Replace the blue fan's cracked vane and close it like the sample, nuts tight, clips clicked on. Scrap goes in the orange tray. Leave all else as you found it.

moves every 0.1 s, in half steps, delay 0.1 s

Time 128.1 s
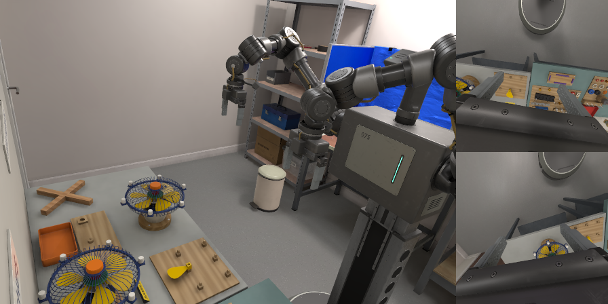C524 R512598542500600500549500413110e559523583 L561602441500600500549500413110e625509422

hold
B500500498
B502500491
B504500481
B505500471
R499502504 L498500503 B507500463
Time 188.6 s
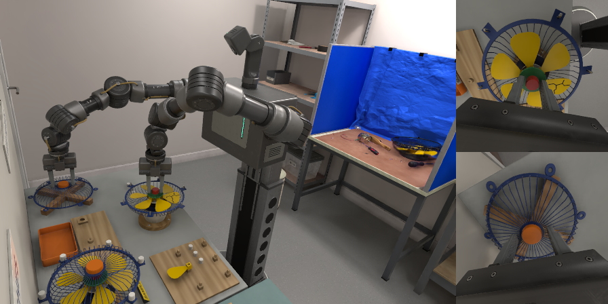C524 R351675512500600500591500541060e394586553 L447657489500600500600500499033e488550459

L502500501500616500467
L502500501500576500500
L501500498500528500500
L500498500500500500500
L500498500500486500500
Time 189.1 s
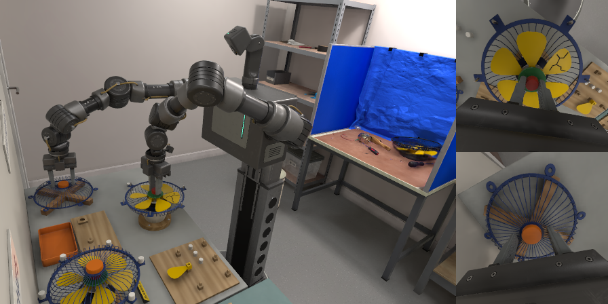C524 R351675512500600500591500541060e394586553 L448657489500600500579500439025e488547462

L500498500500448500500
L500498500500406500500
L500498500500382500500
L500498500500376500500
L500498500500376500500
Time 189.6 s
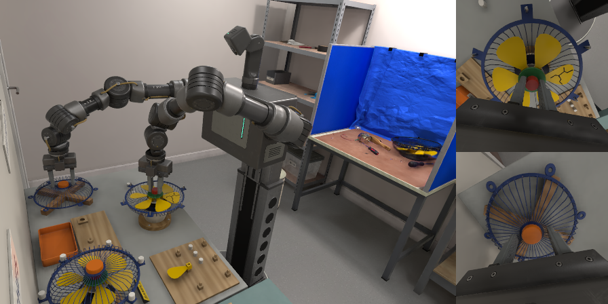C524 R351675511500600500591500541060e394586553 L448657489500600500600500500024e488552457

L500498500500376500500
L500498500500376500500
L500498500500376500500
L500496500500376500500
L500496500500376500500e500520487
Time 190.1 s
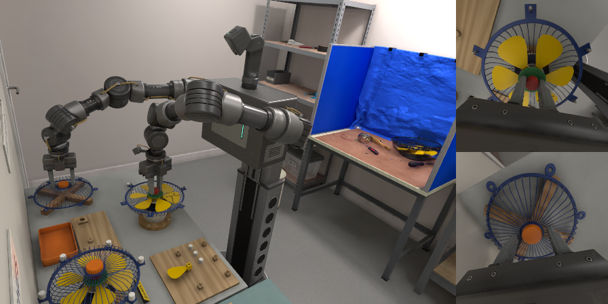C524 R351675512500600500591500541060e394586553 L448657489500600500546500589024e488559452

L500496500500376500500
L500496500500376500500
L500496500500376500500
L500496500500374500500e502514491
L500496500500374500500e502498497
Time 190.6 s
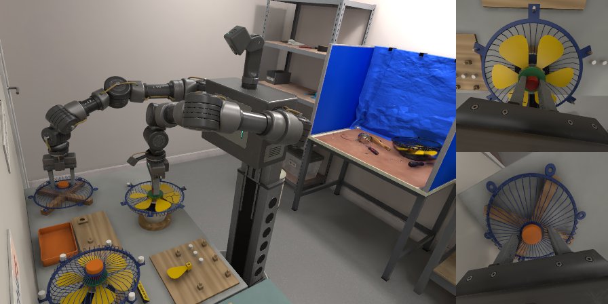C524 R351675512500600500591500541060e394586553 L448657489500600500442500582024e487565449

L500496500500374500500
L500496500500376500500e502492501
L500496500500376500500
L500496500499376502500e502492501
L500494500499376502500e503490500
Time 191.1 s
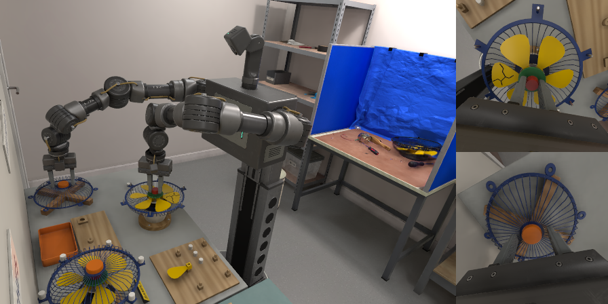C524 R351675512500600500591500541060e394586553 L448657489500600500403500475024e487565449

L500494500500376500500e502492501
L500494500500374500500e500492503
L500494500500374500500
L500494500500382500500
L500494500500424500500e501508496
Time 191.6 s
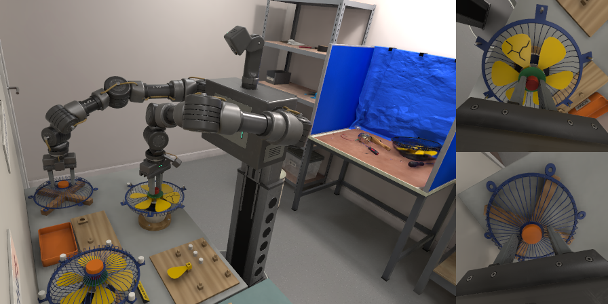C524 R351675512500600500591500541060e394586553 L448657489500600500467500406024e488567448

hold
hold
L500494500500500500500
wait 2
L500500500
hold
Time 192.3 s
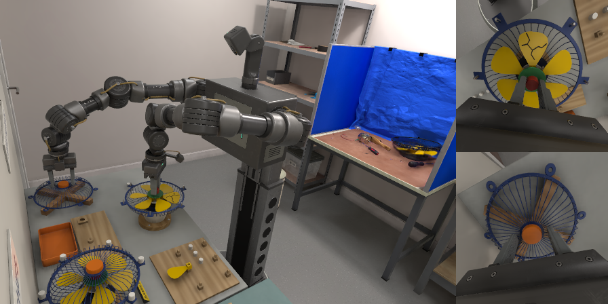C524 R351675511500600500591500541060e394586553 L448657489500600500490500401024e487567448

hold
hold
L500496500500502500510
L500494500500512500508
L500494500500552500500
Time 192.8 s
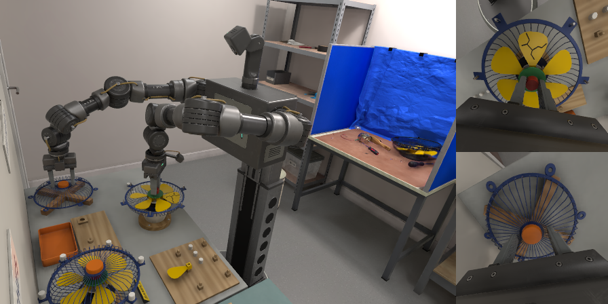C524 R351675511500600500591500541060e394586553 L447657489500600500487500401035e487566448

L502498501500594500500
L503502500500620500500e501474511
L500502500500624500500
L500500500500624500500
L500500500500624500500
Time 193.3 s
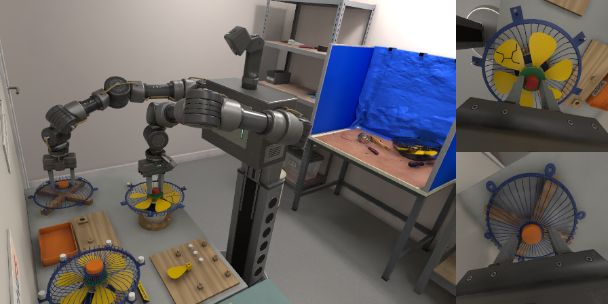C524 R351675512500600500591500541060e394586553 L447657489500600500411500455032e488561451

L502500501500624500500e501470516
L503500500500626500500
L500498500500626500500
L500500500500626500500
L500500500500626500500e501472521
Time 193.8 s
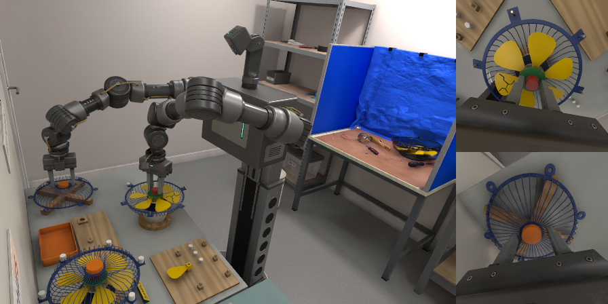C524 R351675512500600500591500541060e394586553 L448657489500600500419500559032e488554455

L500500500500624500500
L500498500500624500500
L500500500500624500500e501488508
L501500498500624500500
L500500500502624501500e501502496
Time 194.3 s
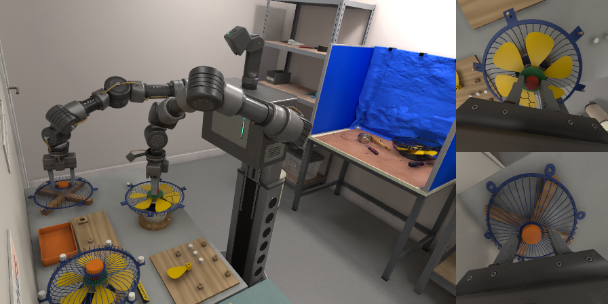C524 R351675512500600500591500541060e394586553 L447657489500600500526500597032e488549459

L500500500500624500500
L502502501500624500500e499506494
L500500500500626500500
L500500500500626500500e501504496
L500498500500626500500
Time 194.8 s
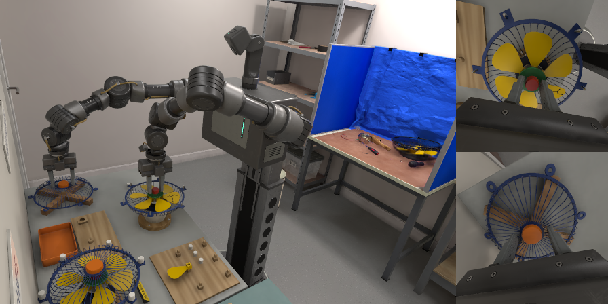C524 R351675512500600500591500541060e394586553 L447657489500600500598500520032e488549459

L503500500500624500500e500504497
L501500498500624500500
L500500500500616500467
L500500500500574500500
hold
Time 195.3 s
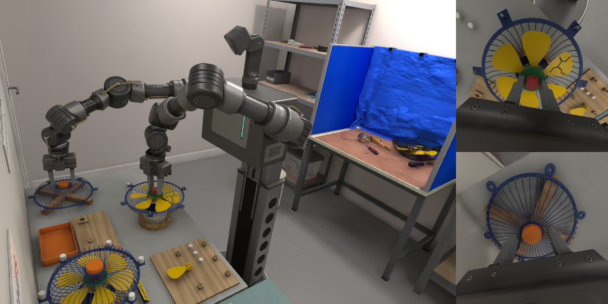C524 R351675512500600500591500541060e394586553 L447657489500600500579500438025e488547460

L502500501500502500500
L502500501500488500500
L502500501500446500500
L502500501500404500500
L502500501500380500500
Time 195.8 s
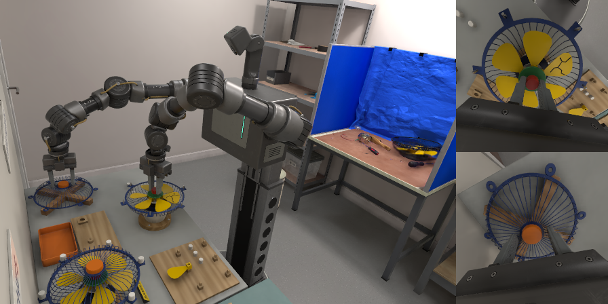C524 R351675512500600500591500541060e394586553 L448657489500600500595500468025e488549459

L502500501500376500500
L500498500500374500500
L499498502500374500500
L499498502502374501500e501524483
L499498502502376501500
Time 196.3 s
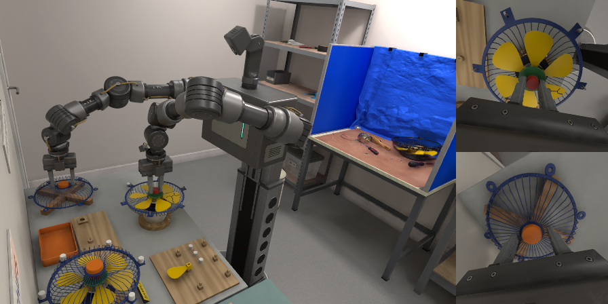C524 R351675511500600500591500541060e394586553 L448657489500600500564500577025e488556453

L499498502500376500500
L499498502500376500500
L497498500502376501500
L497498500502374501500e501522486
L498498499500374500500
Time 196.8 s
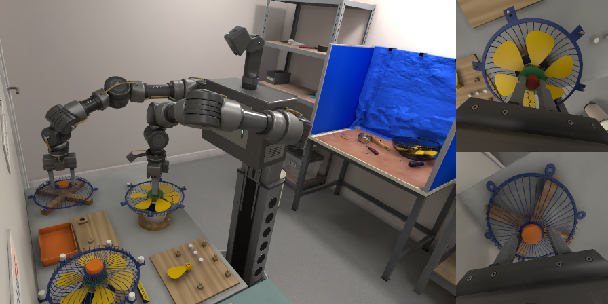C524 R351675512500600500591500541060e394586553 L448657489500600500471500596025e487563450

L498498499500376500500e501506496
L498498499499376502500e502500497
L498498499499374502500
L498496499500376500500e501498498
L500496497500376500500
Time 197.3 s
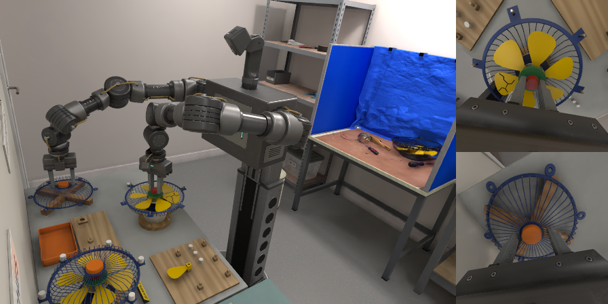C524 R351675512500600500591500541060e394586553 L448657489500600500402500518025e487565449

L500496497499376502500e502490501
L500496497499376502500e502492501
L500496497500374500500e500492503
L501496498500376500500e502494501
L501498498500376500500
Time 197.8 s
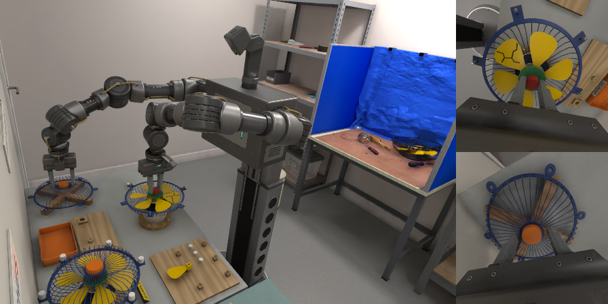C524 R351675512500600500591500541060e394586553 L447656489500600500439500421025e488564449

L501500498500384500500e500500500
L501500498500424500500e499492504
L500500500500468500500
hold
hold
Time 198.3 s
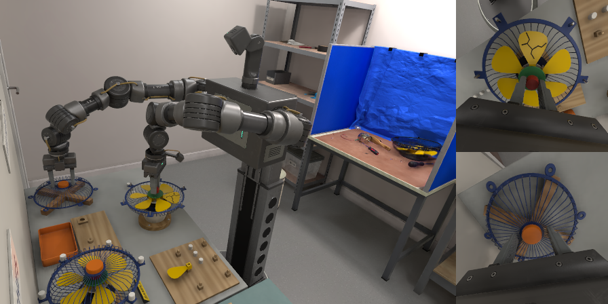C524 R351675512500600500591500541060e394586553 L447656489500600500490500400025e488564449

R507474498 L503486500
R518448496 L504472495
R554430489500498500500 L513462470
R591432479501496498500 L526464437
R616436471500494500500 L537474402e560474435
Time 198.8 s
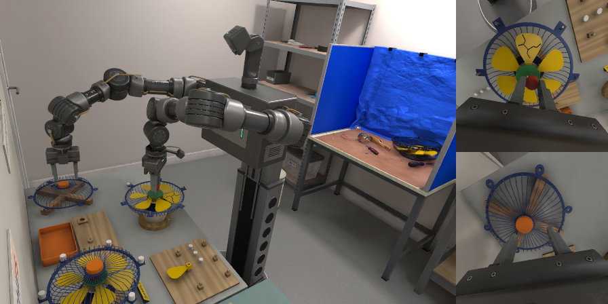C524 R360663510500600500591500543060e392575559 L450650483500600500490500401025e493559444

R627444466500492500516e503444520 L546488381e570484425
R632450465501492498500e510442503 L547498373e578490424
R636456468501492498500e519442485 L547502373
R637466469501492498500e521458476 L548510375
R639474470501494498500e524470465 L545526383
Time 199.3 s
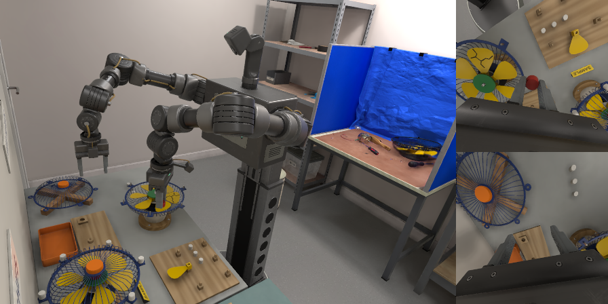C524 R397651501499600500587501549076e395562560 L463650449500600501490501401025e512557425

R638482468501494498500e530476455 L534564410
R640488466501492498500e539470442 L521598440
R640496466501492498500e546474434 L510620470
R636500468500494497500e548486431 L503618490
R625500472500494497500 L500602500
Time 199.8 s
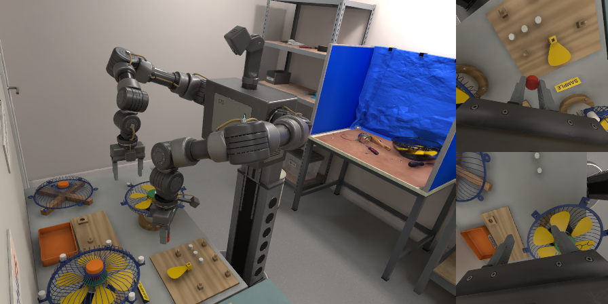C524 R431648492500600500584501554076e405556545 L467676438500600501490501401025e516573418

R611500477501494498500 L499580504
R585500482501496498500 L500554503
R561500486 L499534502
R532500492498498499500 L499518502
L499510502
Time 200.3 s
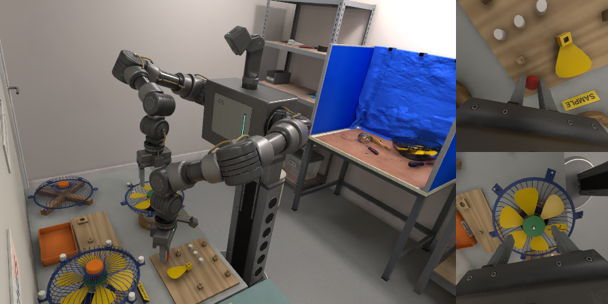C524 R448648489500600500583500556076e413556534 L467687438500600500490500401025e514583418

L499504502
L499504502500498500515
R502500501
L500502500500500500500
hold
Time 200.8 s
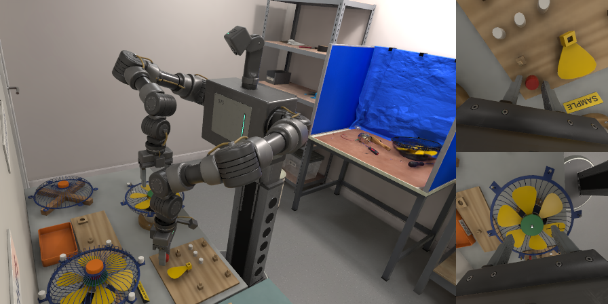C524 R448648489500600500582500557076e413556534 L467688438500600500490500400040e514584419

hold
hold
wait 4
R500514500 L500474500
R500530500 L505448496498492499500
R500544500 L527428485500462497500e532452484
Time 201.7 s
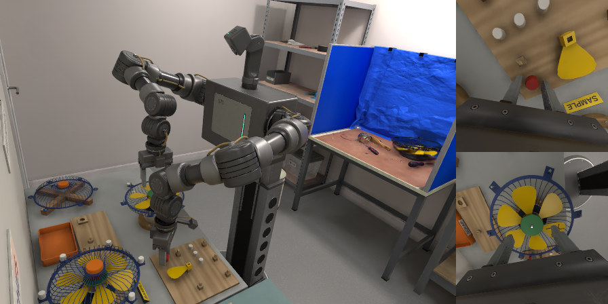C524 R448650489500600500582500557076e413558534 L467684438500600500491500400040e515581418

R500544500 L553430470500432493484e552454475
R502534501 L572452459502420491500e570474465
R501520498 L577482456503426492500e571496466
R500512500 L562502465504442495500
R500508500500500500460 L540508478502462497500
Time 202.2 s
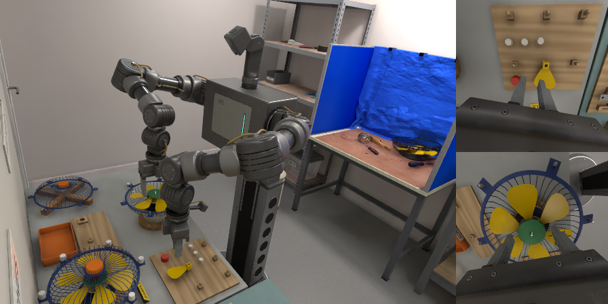C524 R448659489500600500582500557076e412564532 L481673430504600502545500411024e531576411

R499504502500500500460 L519508492500480497500
R499502502500500500460 L507504498
R499500502
R500498500500500500460
R500498500500500500490
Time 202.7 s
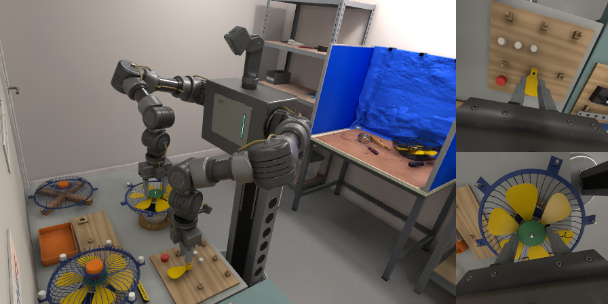C524 R448660489500600500582500557057e412564532 L485674428505600503556500417024e533577410

R500498500500500500490
R499500502500500500490
hold
R500500500
hold
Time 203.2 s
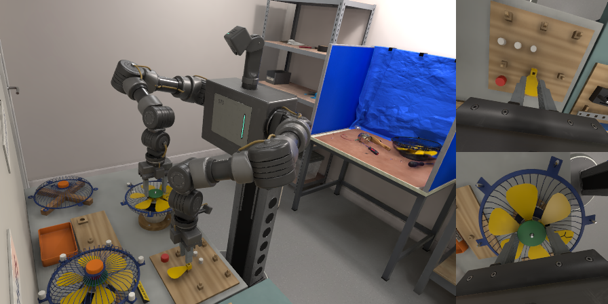C524 R448659489500600500582500557057e412564532 L485674428505600503556500417024e533577410

hold
hold
hold
R500492500 L500516497
R499482502 L500530493
R498468503 L502536494
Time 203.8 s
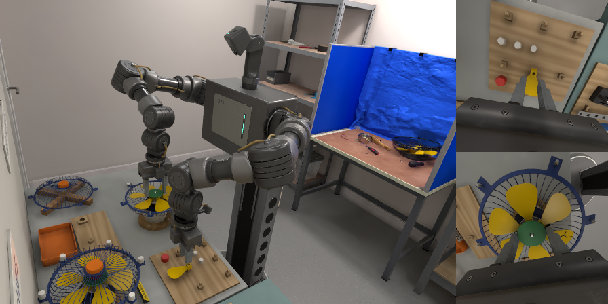C524 R448658489500600500582500557057e412563532 L485677427505600503556500417024e533579410

R490460510 L501530498
R465460536e476464545 L502520501
R436468564e454468573 L500508503
R411482586e437480598 L500504503
R403492594e436490610 L500504503500500500476
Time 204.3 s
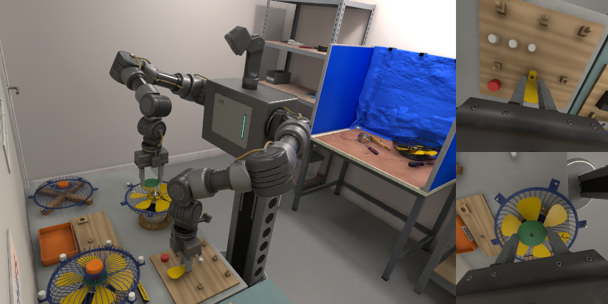C524 R439650497500600500582500557057e404556546 L486682427505600503556500417024e532582410

R401500596
R403500594 L500500500
R403506594
R404514593
R404534593e471526606
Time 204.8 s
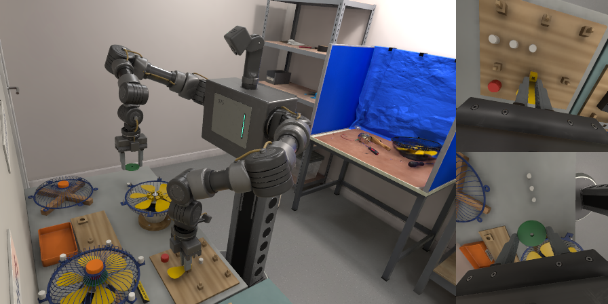C524 R413650521501600500582500557057e390558577 L485682427505600504556500417013e532582409

R410552587e478538591
R418572578e479548583 L501500498496500505500
R428586571 L501498498494500508500
R441598558 L500498500494500511500
R456602541 L500498500
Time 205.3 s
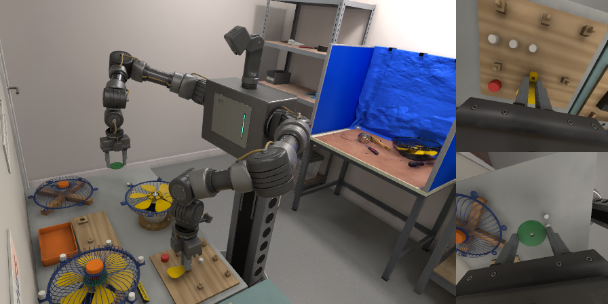C524 R392667542501600500582499557057e385571596 L485682427502600501556500417013e534582409

R475594523e492574514 L500494500498500503500
R489580511 L501490498
R498558503 L500486500500500500500
R500536500 L500482500
R501516498 L500478500
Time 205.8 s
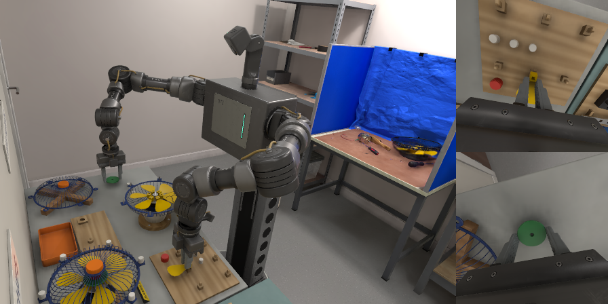C524 R387688546500600500582500557057e384585597 L485679427500600500556500417013e536581408

R501508498 L501476498501500498500
R501504498 L500478500
R501506498500500500520 L500480500
R500504500 L500486500e498484503
L500492500
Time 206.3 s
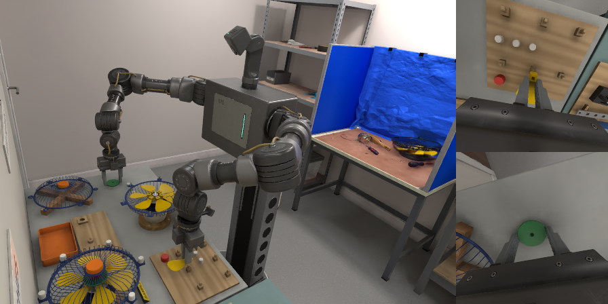C524 R387690546500600500582500557068e384586597 L485674427500600500556500417013e536577409

L502496501
hold
L500498500
hold
hold
R502478501 L500484500500518500500
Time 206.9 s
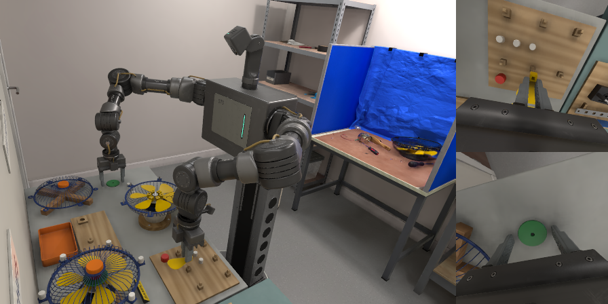C524 R387690546500600500582500557077e384586597 L485674427500600500556500417013e536576409

R503454500500496500500 L502468501500540500500
R506424495500486500500 L502462504500566500500
R514404488502476501460 L504468508500586500500
R529396475502470501460e508430483 L505472514500596500500e501466506
R548400461502468501460e510428465 L506476515500598500500e500466507
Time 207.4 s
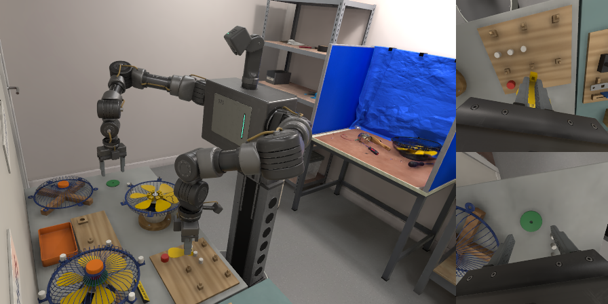C524 R390671544500600500573500568060e385574598 L486666429500600500500500400013e537569409

R562408449502466501461 L507476518500598500500e500468507
R569418442502466501500 L508476519500598500500e501474506
R577434436502466501500 L507478520500598500500e500474507
R582448429502466501500 L507480520500598500500e500474507
R587466426503466500500 L506480522500600500500
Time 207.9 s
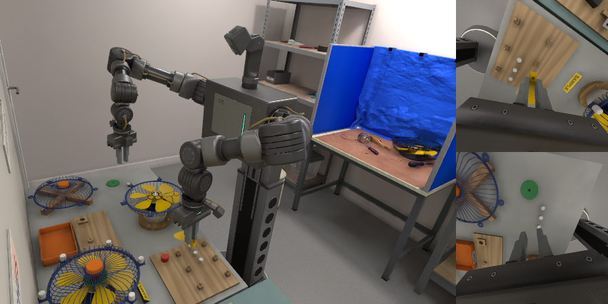C524 R410650527497600501547500588021e389559581 L488660434500600500418500442013e537562411

R592482422503466500500 L507480523500600500500
R595494422500466500500 L507480523500598500500
R595498422499466502500 L507480523500598500500e498476509
R595500422500466500500 L507480523501598498500e497474510
R595500422500466500500 L507480523500600500500e497474510
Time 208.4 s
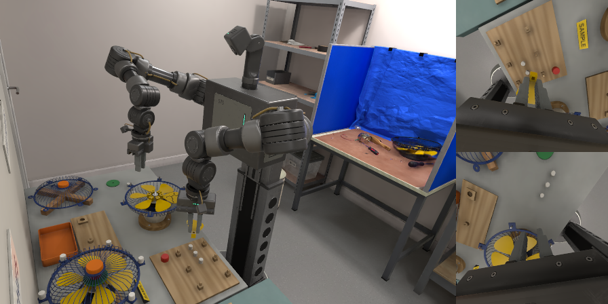C524 R432649509496600501522500598021e400556552 L489655439500600500401500517013e536556413

R591500424500466500500 L509482525500600500500
R587500426499468502500e571496408 L509482525500600500500
R578506434499472502500e567498423 L509482525500598500500
R563510448499478502500 L506480525500598500500
R540516468500486500500 L505480524500598500500
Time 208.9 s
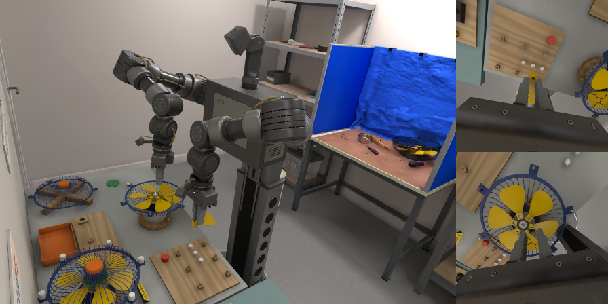C524 R453650492495600500496499600021e417556531 L491650445500600500450500587013e536551416

R519520485498492499500 L506484522501592498500e498482509
R505516496 L502490514501560498500
R501510498 L501494508
L500498503500504500500
hold
